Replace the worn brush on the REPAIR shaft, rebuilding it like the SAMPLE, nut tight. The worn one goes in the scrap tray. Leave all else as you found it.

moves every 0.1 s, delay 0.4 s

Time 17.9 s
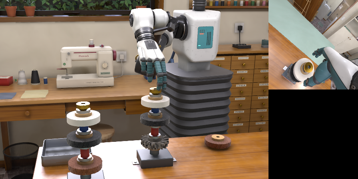C515 R516567529500600500530500405090t515494624i524600626m506599626r490540566l479539560e514568613

Rm501496488
Rm501498493
hold
R500498505t500510502i500490501
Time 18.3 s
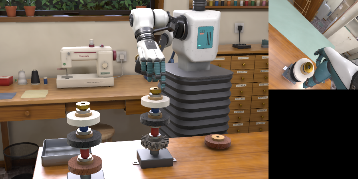C515 R516567529500600500530500405072t515489623i517605624m505548591r490540566l479539560e514568613

R498498513t500512501
R496498518t500507501i500494500
R496498518t500504500i500498499
R497499515t500502500i500499500
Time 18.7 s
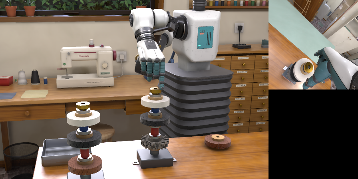C515 R516567529500600500530500405070t515488623i515602625m506544576r490540566l479539560e514568613

R498500510t500514501i500488501m500500498r500500498l500501499
R500500506t500503500i500496500m500500499r500500499l500501500
Rt500512501i500487500m500500498r500500498l500500499
Rt500495499i500507499m500500501r500500501l500500501
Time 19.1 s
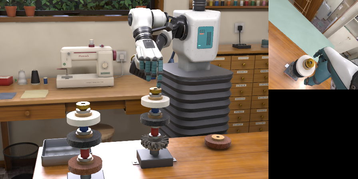C515 R515567535500600500530500405055t515498625i515593626m507543575r490540566l479539560e508571617

Rt500495499
Rl500500501
R500499502
R500501501
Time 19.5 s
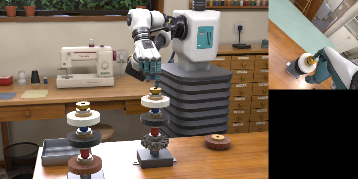C515 R514568537500600500530500405042t515507625i515584626m507543573r490540565l479540559e505572620

R500502501
R501503501
R501503502
R501498502
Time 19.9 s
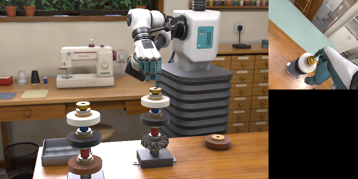C515 R514568537500600500530500405050t515502624i515592625m507543574r490540566l478539560e504572620

hold
hold
hold
hold
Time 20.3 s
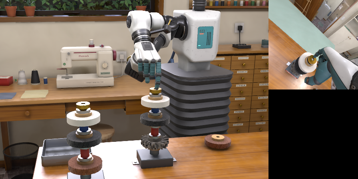C515 R514569537500600500530499405051t515502624i515592625m507543574r490540566l478539560e504572620

hold
R500498500
R500497495
R498498489
R493501489
R488505494
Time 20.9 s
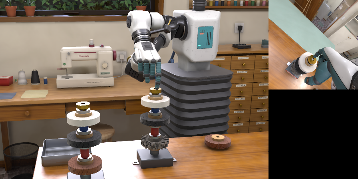C515 R514569537500600500530500405051t515502624i515592625m507543574r490540566l478539560e504572620

R485505505
R488504513
R502501512
R517499507
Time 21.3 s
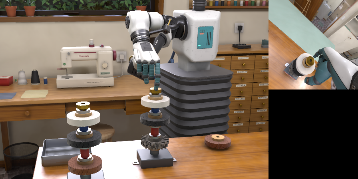C515 R512569533500600500531500405051t515502624i515592625m507543574r490540566l478539560e507570618

R527498510
R530497518500500500500
R523497526i505490502
R509496528i504484503
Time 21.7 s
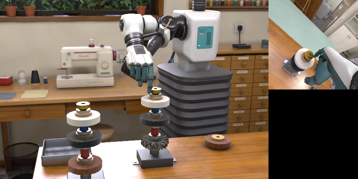C515 R508572536500600500530500405051t515502624i515592625m507543574r490540566l478539560e501572622

R492497518i501486502
R481498505i500498501
R476500490i499503500
R477499481
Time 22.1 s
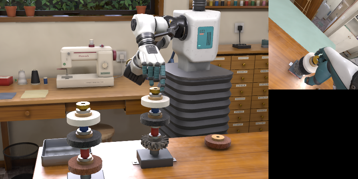C515 R518572541500600500529500404054t515502624i515600624m507543574r490540566l478539560e502576624

R484498477i498508499
R495499477i498512499
R510499486i499509499
R521498498i500502499
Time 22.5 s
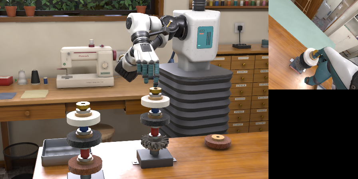C515 R512572545500600500530500405047t515502624i517584626m507543574r490540566l478539560e494574628

R525497511i500498500
R525497521
R519497526i503490502
R508496526i503484503
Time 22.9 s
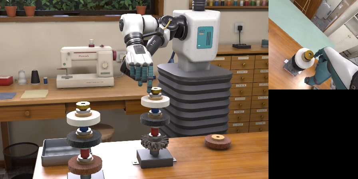C515 R508572536501600500530500405052t515502624i515594625m507543574r490540566l478539560e501572622

R493497518i501485502
R482498505i500495501
R476499491i499502500
R477499482i499504500
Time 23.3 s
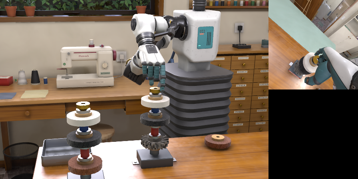C515 R518572541500600500530500405055t515502624i515601624m507543574r490540566l478539560e502576624

R484499478i498509499
R495499477i498512499
R510499485i499509499
R520498497i500502500
